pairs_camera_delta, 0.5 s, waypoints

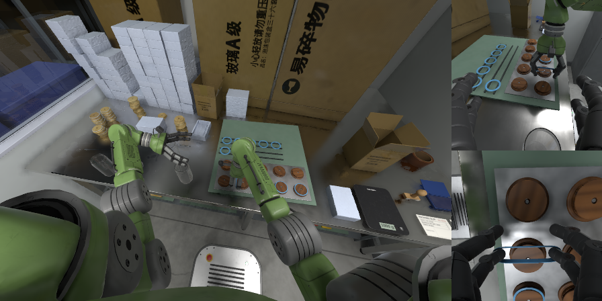R 46 143 763, -8 60 80, 13 -79 61, 60, tips 19 -38 147, 18 38 147, -18 39 147, -18 -39 146. L -176 -9 680, 91 22 34, 4 79 -61, 126, tips 19 73 146, 18 -73 147, -18 -73 147, -18 73 147. Base. Camera 1510, 0 -61 -79

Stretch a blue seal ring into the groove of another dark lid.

R: position x=-3 y=+7 z=+11 rotation rx=-0.2 ry=+0.0 rz=+0.7 grip=+1 thumb thumb_x=+0 thumb_y=+0 thumb_z=+0 index index_x=+0 index_y=+0 index_z=+0 middle middle_x=+0 middle_y=+5 middle_z=+1 ring ring_x=+0 ring_y=-4 ring_z=+1 | L: position x=+0 y=+0 z=+0 thumb thumb_x=+0 thumb_y=+0 thumb_z=+0 index index_x=+0 index_y=+0 index_z=+0 middle middle_x=+0 middle_y=+0 middle_z=+0 ring ring_x=+0 ring_y=+0 ring_z=+0 | base forward=+0 left=+0 turn_left=+0.0
